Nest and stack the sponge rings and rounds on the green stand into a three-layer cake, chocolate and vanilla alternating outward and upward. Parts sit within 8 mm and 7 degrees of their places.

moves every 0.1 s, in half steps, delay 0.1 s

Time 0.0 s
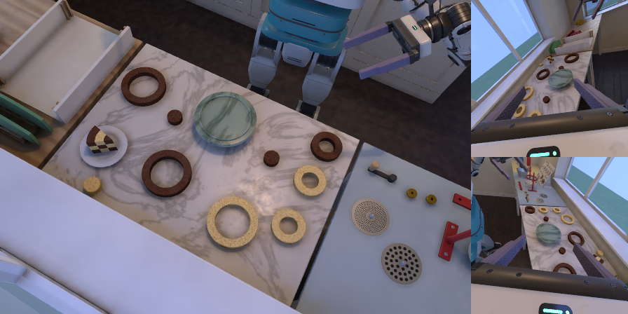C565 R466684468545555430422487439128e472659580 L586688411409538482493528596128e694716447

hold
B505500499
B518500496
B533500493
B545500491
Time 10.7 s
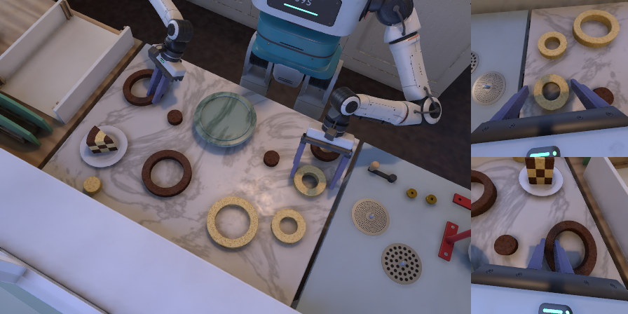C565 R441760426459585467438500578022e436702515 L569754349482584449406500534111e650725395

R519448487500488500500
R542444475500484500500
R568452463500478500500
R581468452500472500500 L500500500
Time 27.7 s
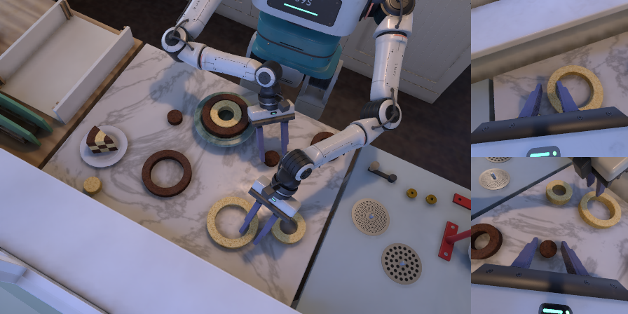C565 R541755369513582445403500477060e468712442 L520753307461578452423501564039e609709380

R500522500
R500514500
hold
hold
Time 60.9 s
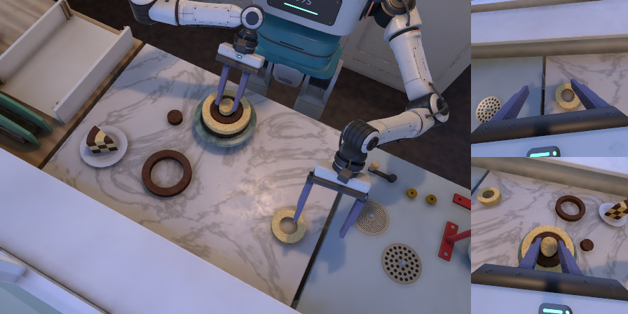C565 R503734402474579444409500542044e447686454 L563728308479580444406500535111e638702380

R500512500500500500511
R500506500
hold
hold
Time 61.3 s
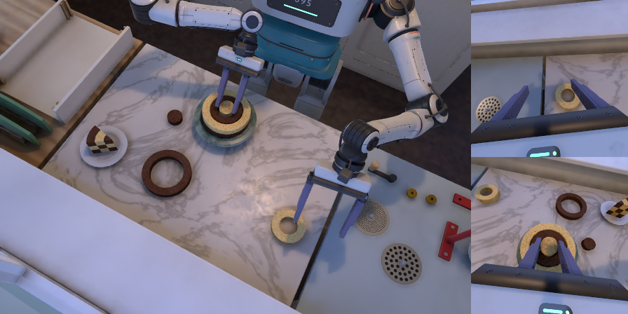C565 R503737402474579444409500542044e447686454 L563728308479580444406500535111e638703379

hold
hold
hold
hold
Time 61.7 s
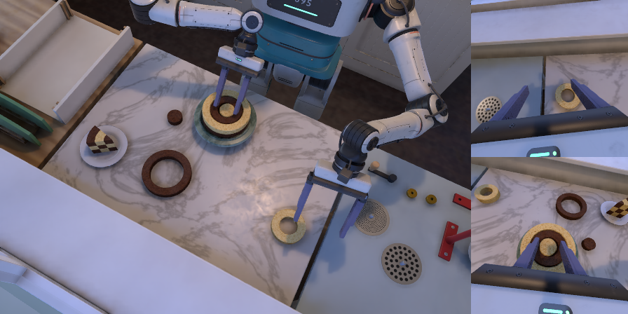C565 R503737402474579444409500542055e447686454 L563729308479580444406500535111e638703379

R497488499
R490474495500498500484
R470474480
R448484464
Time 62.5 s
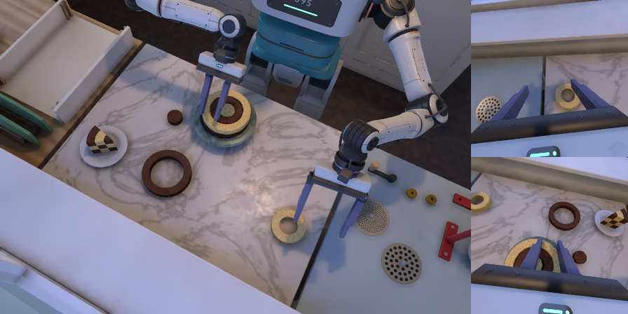C565 R490734393476580445409500541039e440685466 L563729308479580444406500535111e638703379

R419526445500496500500e489504531
R419526447500496500500e490502527
R419528447498496501500e495506516
R419528445500496500500
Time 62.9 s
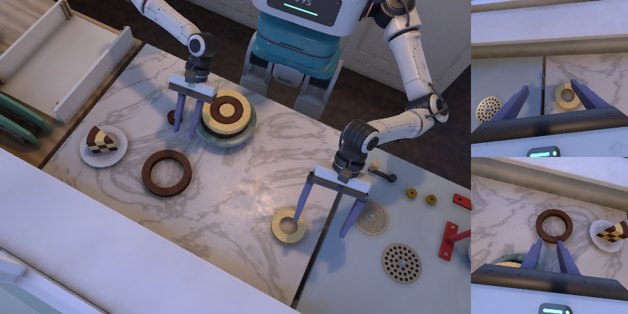C565 R470740379478580445407500538039e437686474 L563729308479580444406500535111e638703379

R419528445500496500500
R422530448
R430530454498498501500
R445530461500498500500
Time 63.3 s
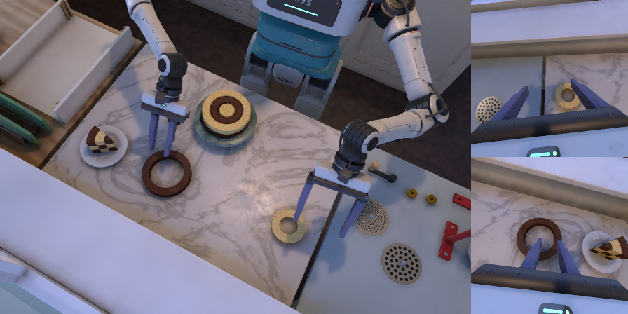C565 R451746367479580444406500535039e437688474 L563729308479580444406500535111e638703379

R466528473
R485526488
R497516497
R499506498
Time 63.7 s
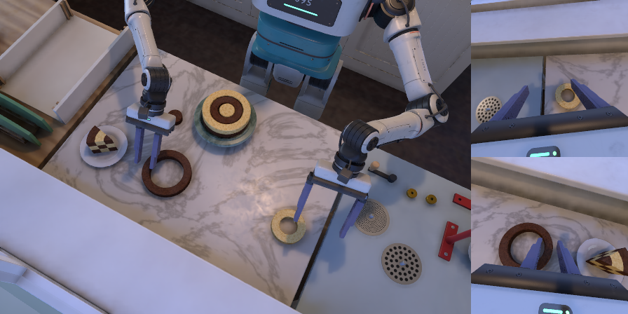C565 R443753361480581444406500534039e438691471 L563729308479580444406500535111e638703379

hold
hold
hold
R503508503500498500494
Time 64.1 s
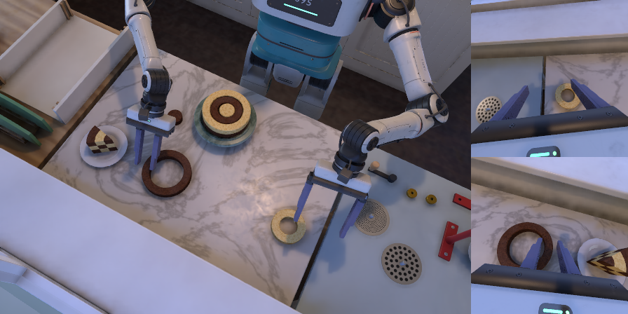C565 R443754361480580444406500534039e438691471 L563729308479580444406500535111e638703379

R504518505
R501528504
R501530502
R500526500
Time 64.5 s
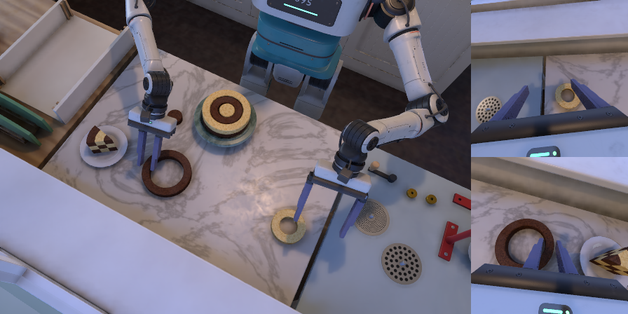C565 R443758361480581444406500534033e438693471 L563729308479580444406500535111e638703379

R500520500
R500510500
R500504500500500500491
hold
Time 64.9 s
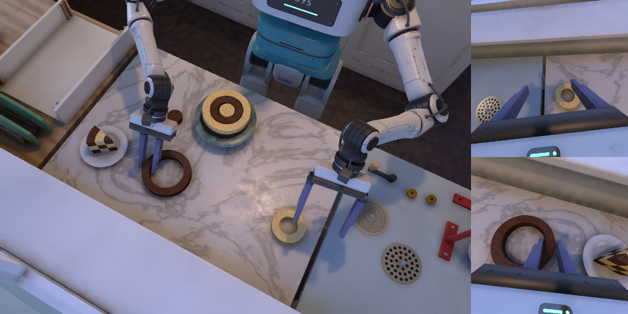C565 R443762361480580444406500534033e439695471 L563729308479580444406500535111e638703379

R500502500500502500495
hold
R500502500500500500500
hold
hold
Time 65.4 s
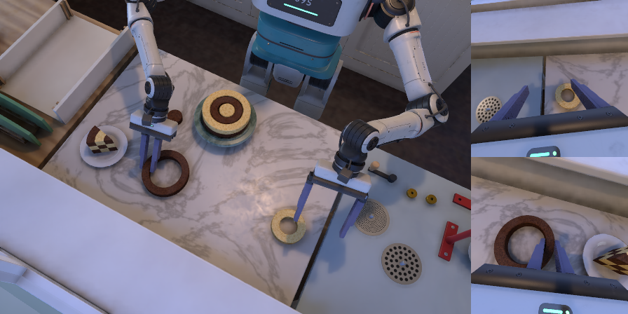C565 R443762361480580444406500534024e439695471 L563729308479580444406500535111e638703379

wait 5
R500492500
R500478500e497484499
R502456499500496500500
R508440504500494500500
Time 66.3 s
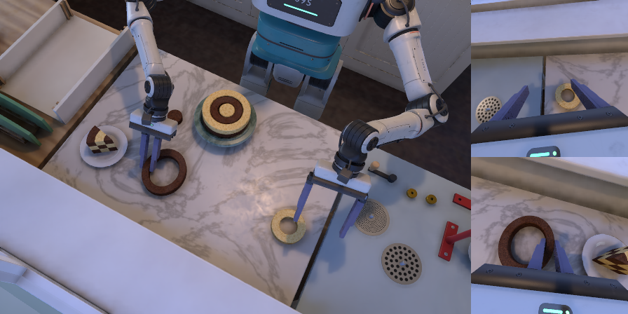C565 R443760362480581444406500534022e438693471 L563729308479580444406500535111e638703379

R516424511500490500500
R528416522500486500500
R544422536499484498500
R558436548499484498500
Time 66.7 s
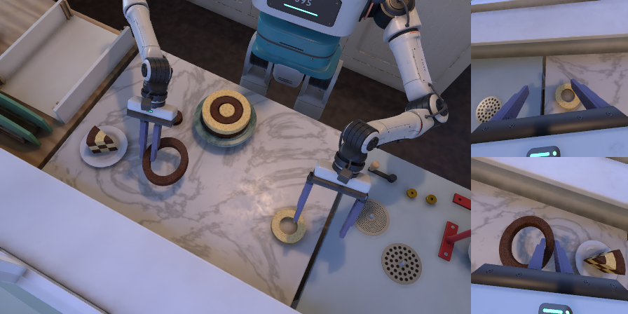C565 R447744364484581443404499527022e436687475 L563729308479580444406500535111e638703379

R568454558500482500500
R574470564500482500500e489484544
R577484567500482500500e492490540
R579492567500482500500e493492536
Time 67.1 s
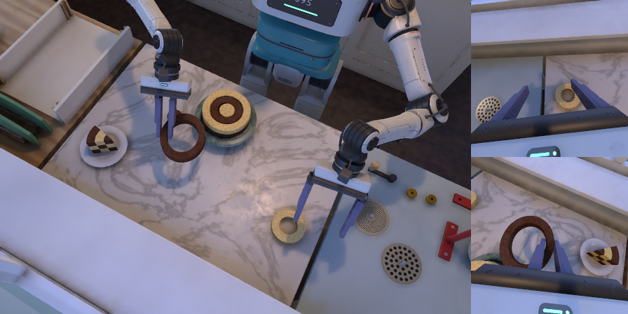C565 R461733377492580441401499513022e434683484 L563729308479580444406500535111e638703379

R580498568501482497500
R579500567501484497500
R571504561501486497500
R559508550502490499500
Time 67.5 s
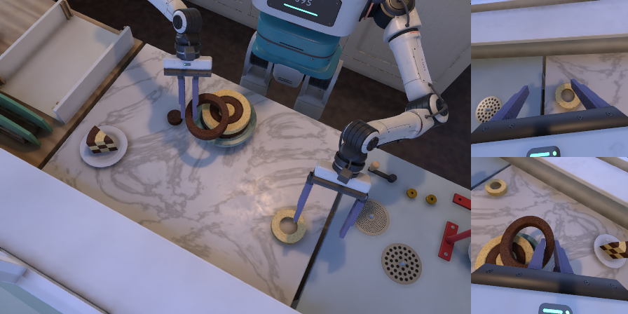C565 R478732392499580440400499500022e432682492 L563729308479580444406500535111e638703379

R540514533502494499500
R523516518501496497500
R509512508
R501506504
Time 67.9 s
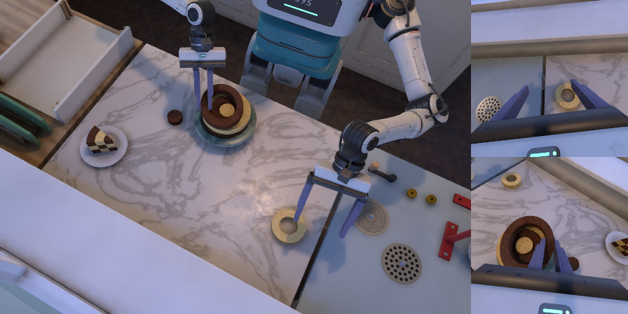C565 R488734400503580441400500495022e432683493 L563729308479580444406500535111e638703379

R500504500500500500500
hold
R500500500
hold
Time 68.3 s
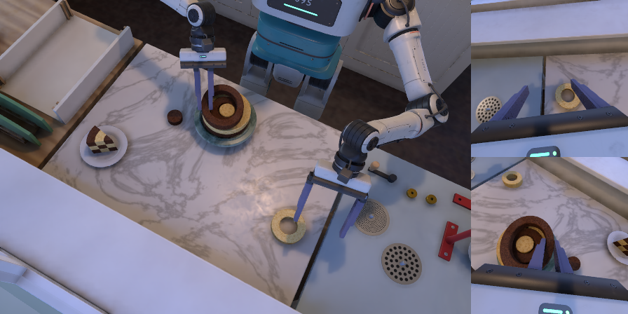C565 R488735400503580441400500495022e432684493 L563729308479580444406500535111e638703379

hold
R500500500500500494500
R500502500500500487500
R501504502501500483500
R500504500501500478500
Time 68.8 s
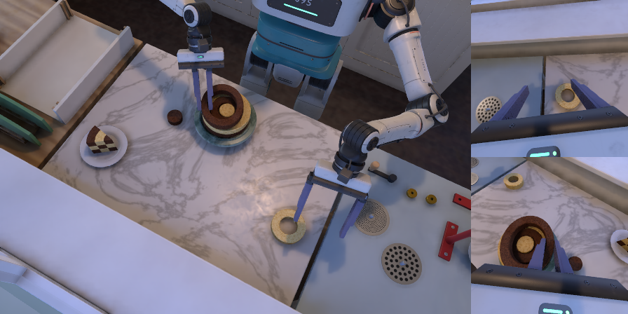C565 R488736401508580441400506495022e432684496 L563729308479580444406500535111e638703379

R500502500500500481500
R498502501500500487514
hold
hold
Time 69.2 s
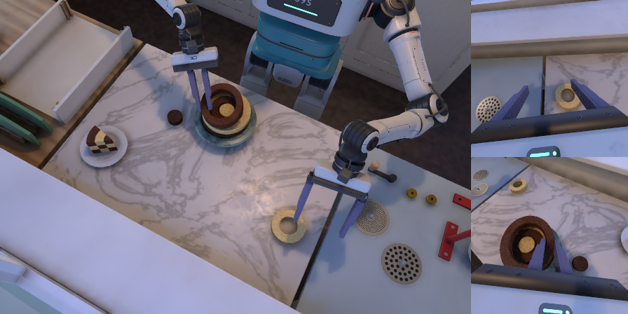C565 R487736401518579441402518495022e432685501 L563729308479580444406500535111e638703379

hold
hold
hold
hold
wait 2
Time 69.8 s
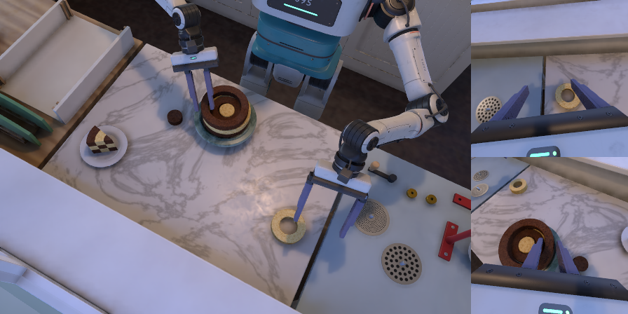C565 R487736401518579441402518495036e432685502 L563729308479580444406500535111e638703379

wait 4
R500484500 L491508503
R496470501 L482516508
R468470506503506503500 L471530514
R439480514504512507500 L459542518
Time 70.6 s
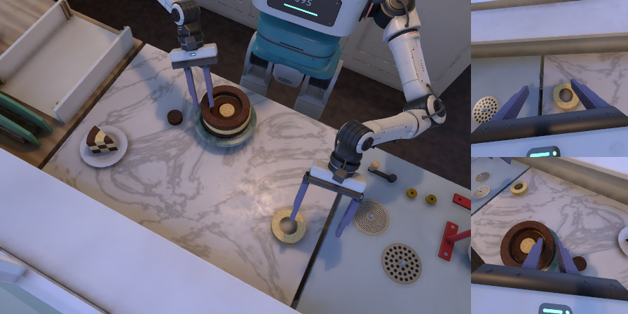C565 R486732401517579441402517495036e432684502 L560731309479580444406500535111e637703379

R414500520506520513500 L456558519
R400518523509528516524 L458566518
R403524524509528516500 L469568514
R415522522507524515500 L482560508
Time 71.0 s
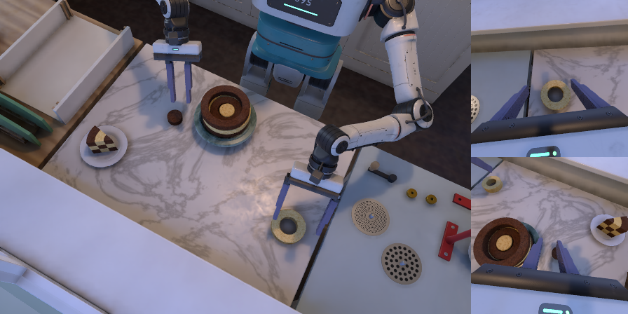C565 R467733405499583445401508513036e432683508 L551744313479580444406500535111e632709380

R436516517506516511500 L491546505
R457512510504510507500 L498530501
R478506505 L502516499
R494502502 L500506500
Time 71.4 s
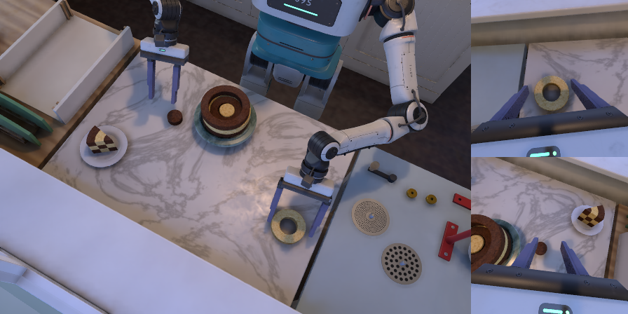C565 R455736408488585448403501523060e433683512 L549753314479580444406500535111e631713382

hold
hold
L499512503500500500495
L499522504
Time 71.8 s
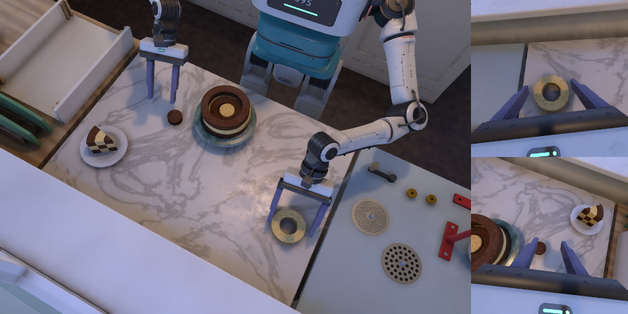C565 R454736408488585449403500524060e433683512 L549754314479580444406500535111e631714382

L499524504
L500518500
L500512500
L500506500
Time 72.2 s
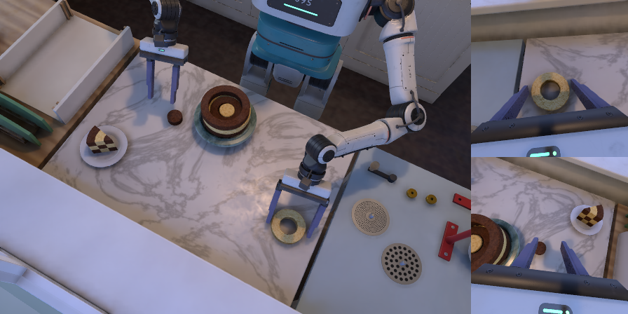C565 R454736408488585448403500524060e433683512 L549759314479580444406500535111e631716383

L500502500500500500491
L500500500500500500487
hold
L500500500500500500493
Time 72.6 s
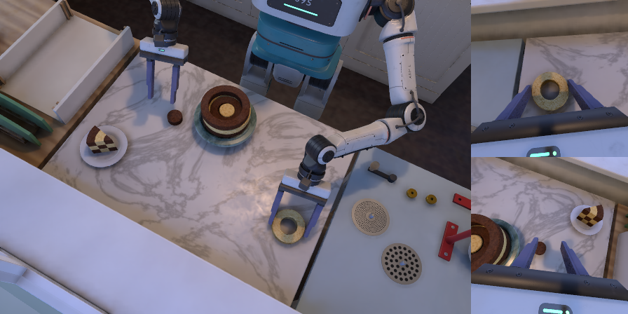C565 R454736408488585448403500524060e433683512 L549759314479580444406500535095e631716383

hold
L500500500500500500494
hold
L500502500500500500494
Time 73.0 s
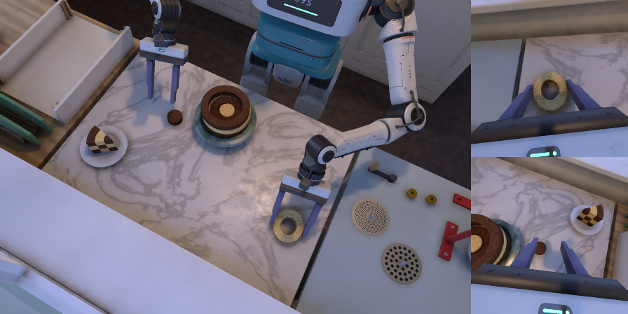C565 R454736408488585448403500524060e433683512 L549759314479580444406500535088e631716383

hold
hold
hold
L500492500
L499478503
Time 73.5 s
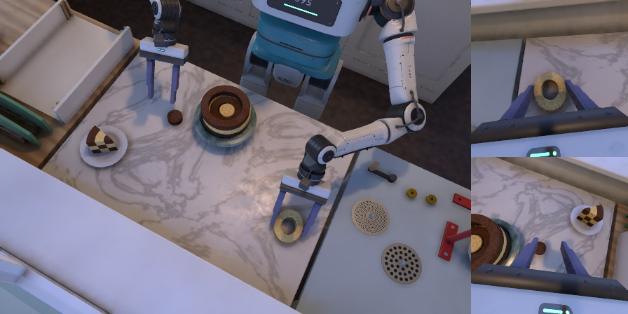C565 R454736408488585448403500524060e433683512 L549759314479580444406500535084e631716383

L493460511500504500500
L485450526500508500500
L472446549500514500500
L462450569500518500500
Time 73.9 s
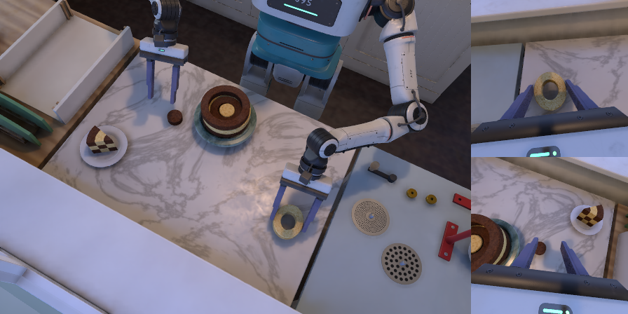C565 R454736408488585448403500524060e433683512 L547751317477580445407500538084e631714382

L455454580500520500500
L452460585500520500500
L453464587502522499500
L452464590502524499500
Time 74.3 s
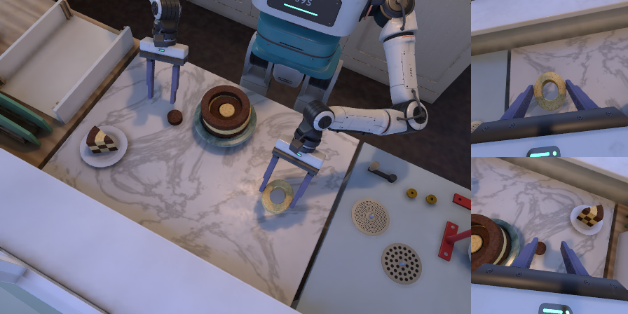C565 R454736408488585448403500524060e433683512 L538741334469580448414500551084e629712381

L453462587500526500500
L452464590500526500500
L452464590500526500500
L451464588502526499500
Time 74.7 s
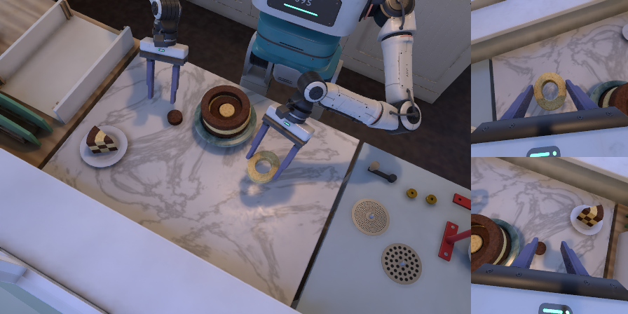C565 R454736408488585449403500524060e433683512 L527733354460580455425500567084e623710380

L453464587502526499500
L454464589500526500500
L454464589500524500500
L452466590503522501500
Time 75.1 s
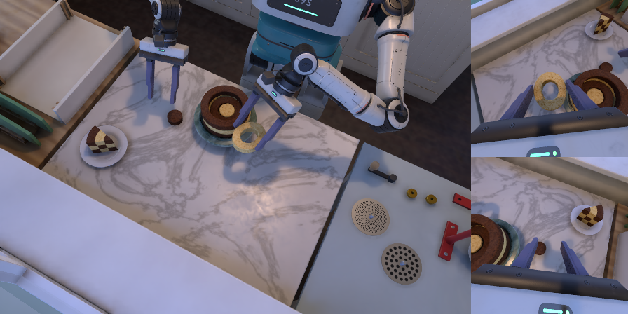C565 R454736408487585449403500524060e433683512 L517725374452580464440501580084e612707379

L452474592503522501500
L454484589500522500500
L460506576500518500500
L470526561500512500500
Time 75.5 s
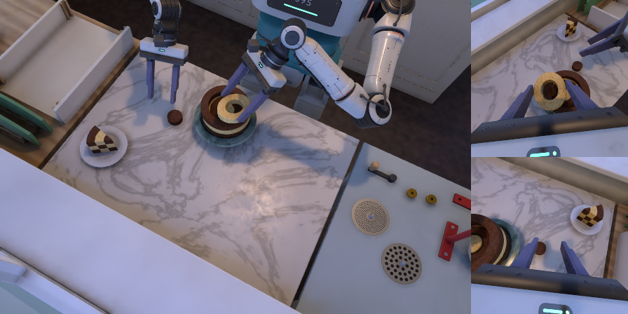C565 R454736408487585449403500524060e433683512 L506719394447580473455500589084e598703381

L484534535500508500500
L494530513501506502500
L499518503
L500508500
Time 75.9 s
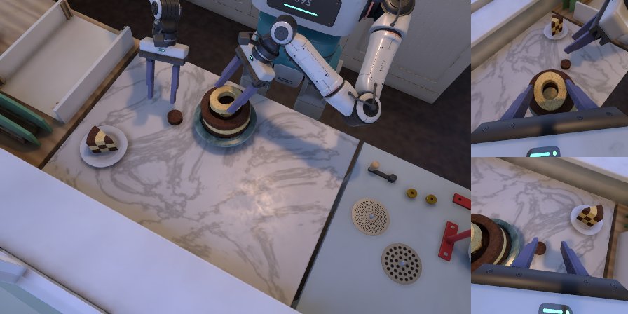C565 R454736408488585448403500524060e433683512 L501725403445580477461500592084e595706383

hold
hold
hold
L499506498
L497512499
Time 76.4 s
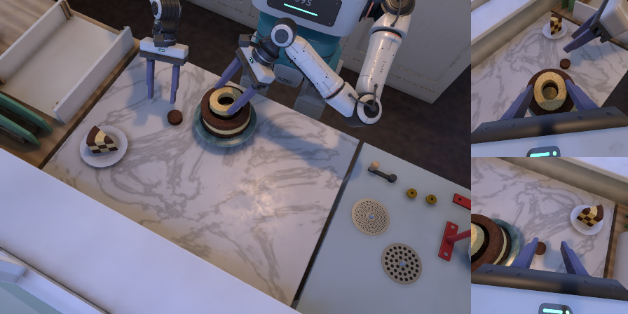C565 R454736408488585448403500524060e433683512 L501726403445580477462500592084e595707383

L497514499
L499514498
L500516500
L501514502500500500521
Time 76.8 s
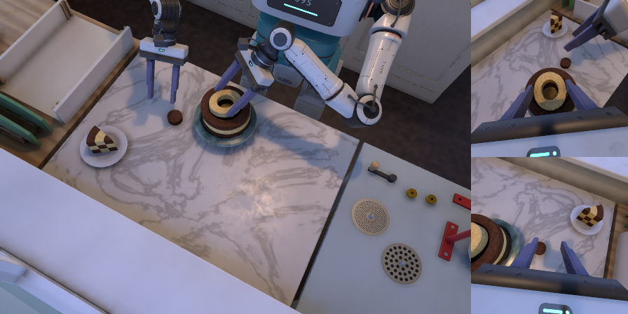C565 R454736408488585448403500524060e433683512 L501729402445580477461500592084e596708383

L500508500
L500502500
hold
hold
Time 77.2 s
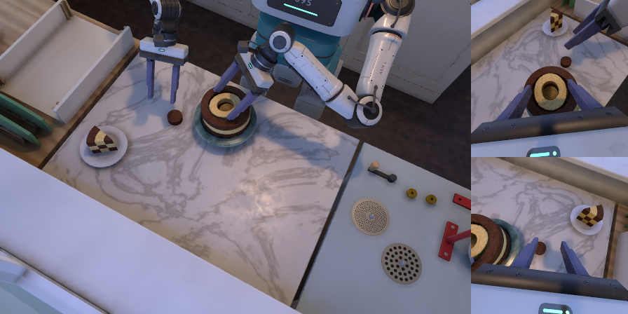C565 R454736408488585448403500524060e433683512 L501731402445580477461500592095e597709383

hold
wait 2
R503510497 L509490495
R509522495e497498492 L522482489
R515538493e496500489 L541482476
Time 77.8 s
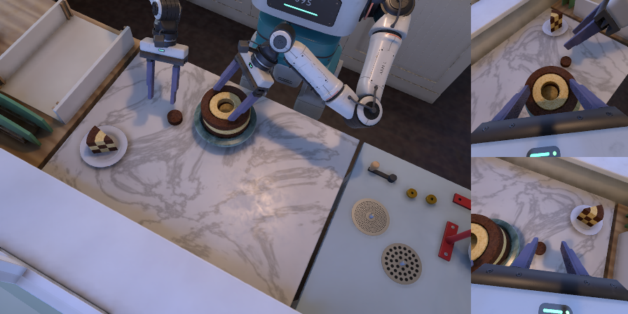C565 R454737408488585448403500524060e433683512 L502730402445580477461500592105e597709383

R520548491 L558486466501498497500
R522554491 L571494460501496497500
R520552491 L576498456501496497500
R517540494 L575502458
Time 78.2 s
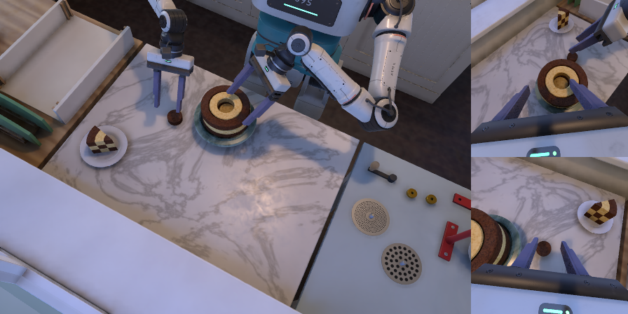C565 R458747406488585448403500524060e433685508 L514727395446581477460500592105e609708380

R511524496 L566502463501498496500
R506512498 L550502473e549502501
R502506499 L532500481e531508504
R500502500 L514500491500498500500e513502502
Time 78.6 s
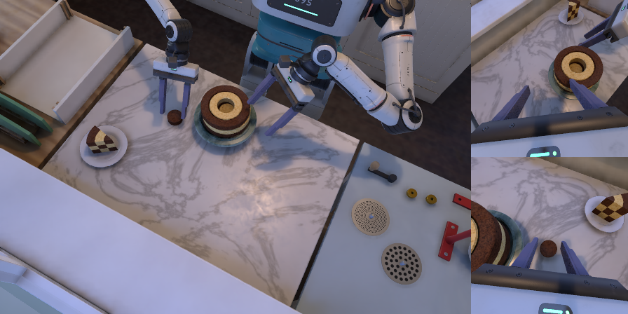C565 R461753405488585448403500524060e432687505 L527727388447582476459500591105e625709379

L503500497
hold
hold
R499512503500500500495
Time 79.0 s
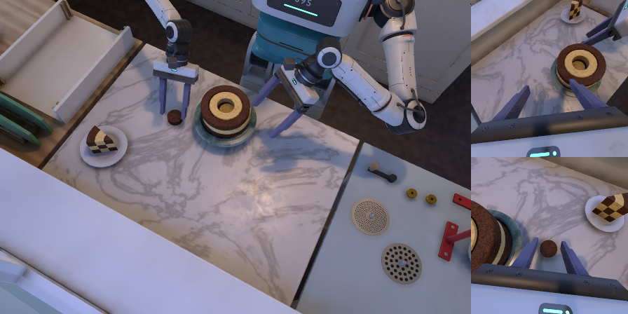C565 R461754405488585448403500524060e432687505 L530728386448582476458500591105e627709380

R500522506
R500524506
R501520502
R500514500
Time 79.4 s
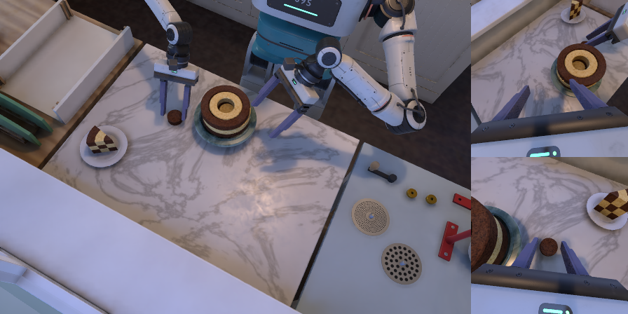C565 R461757406488585448403500524054e432688505 L530728386448582476458500591105e627709380

hold
R500502500
R500500500500500500493
hold
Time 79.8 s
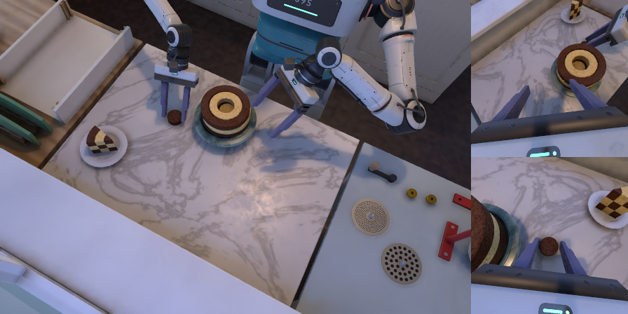C565 R461759406487585448403500524055e433689505 L530728386448582476458500591105e627709380

R500500500500500500497
hold
hold
hold
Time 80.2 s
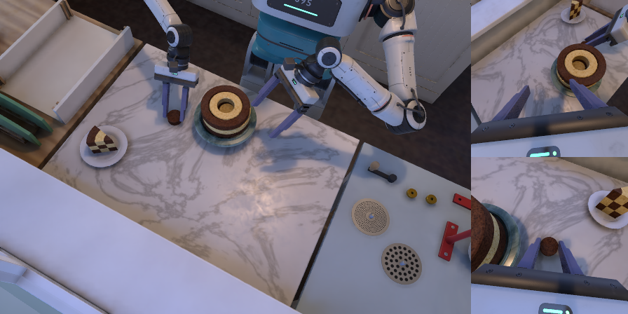C565 R461759406487585448403500524045e433689505 L530728386448582476458500591105e627709380

R500490500 L513500494
R502476499 L527500485
R502456499500498500500 L546500474501498497500
R504436499500496500500 L561502467
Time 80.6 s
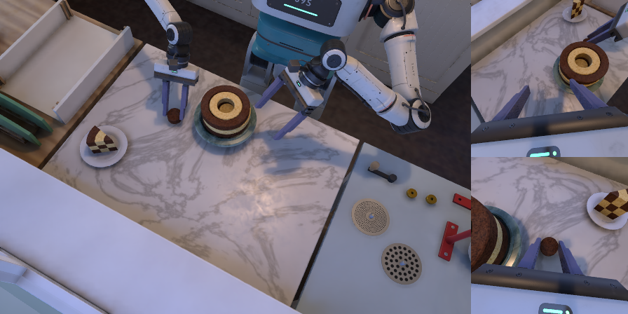C565 R461756406488585448403500523045e432688506 L534728384448582476458500591105e630709380

R510418499500494500500 L566502463
R518406498500494500500e497470492 L562502465501498497500
R532404496500492500500 L548500474
R548410492500490500500 L532500481500498500500
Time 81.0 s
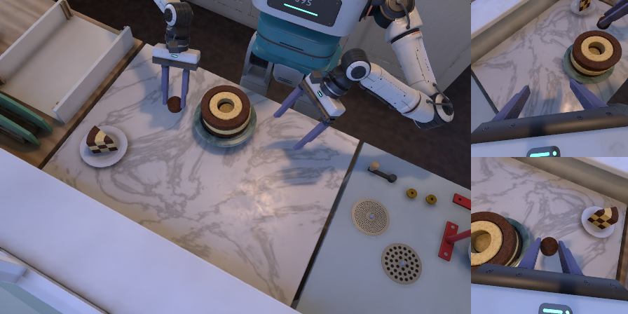C565 R464737406490585448402500519045e432683506 L548728376450583476457500590105e646708384

R570432489500492500500 L516502491
R589454488500492500500 L505502496
R599476486500490500500
R601494488500492500500e517480404
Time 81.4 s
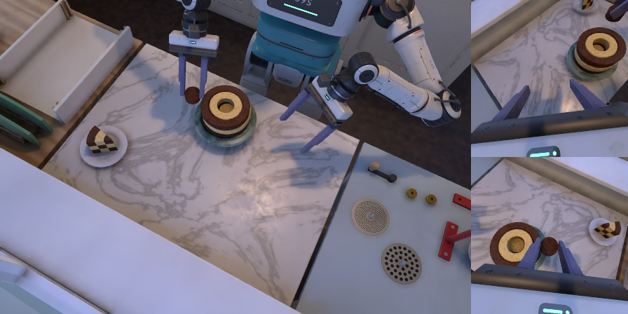C565 R481723404493585447401500512045e432679494 L551728375450583476456500590105e651707386

R593504488500494500500
R581510490500494500500
R555516494
R528518497
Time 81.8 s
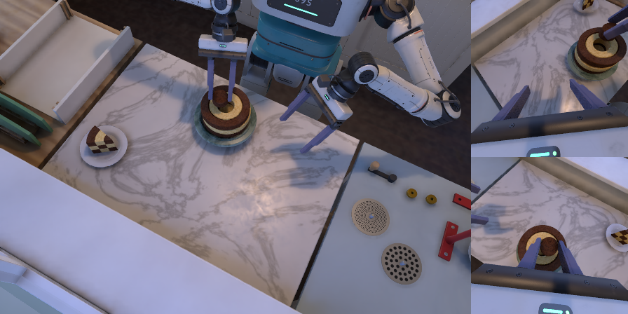C565 R500724402495585447400499507045e437675474 L551728374450583475456500590105e651707385

R512514498499498498500
hold
hold
hold
